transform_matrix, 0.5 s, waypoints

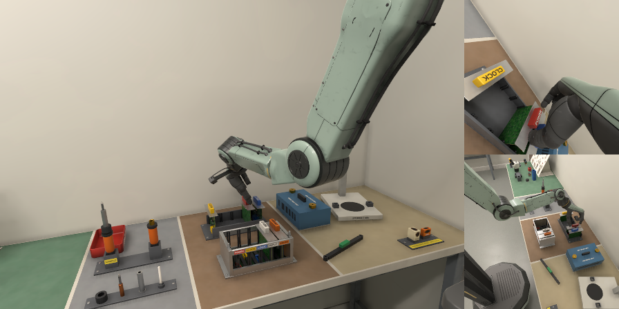R 702 -26 917, -3 -42 -91, 99 -11 2, 38, tips 20 16 149, 19 95 150, 8 52 90, -14 49 80. Base. Camera -195 389 1340, 89 -37 -26, -39 -92 -5
matrix: 0.104 0.994 -0.025 0.702 0.901 -0.105 -0.420 -0.026 -0.420 0.021 -0.907 0.917; gripper: 0.038; thumb: 0.020 0.016 0.149; index: 0.019 0.095 0.150; middle: 0.008 0.052 0.090; ring: -0.014 0.049 0.080
base: 0.000 0.000 0.000

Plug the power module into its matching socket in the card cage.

matrix: 0.105 0.994 -0.023 0.702 0.902 -0.105 -0.419 -0.027 -0.419 0.023 -0.908 0.906; gripper: 0.023; thumb: 0.020 0.030 0.148; index: 0.021 0.083 0.149; middle: 0.008 0.052 0.087; ring: -0.014 0.049 0.077
